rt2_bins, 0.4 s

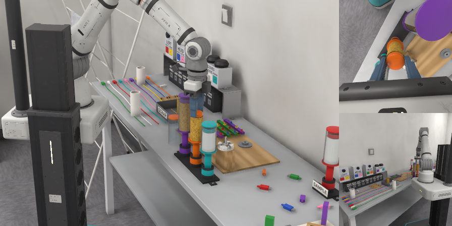R -133 -511 216, 1 0 -100, 94 -35 1, 39. Base. Camera -1940 -694 919, 92 14 -36, 15 -99 0

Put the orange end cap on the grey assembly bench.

0 128 128 134 128 128 128 192 128 128 128
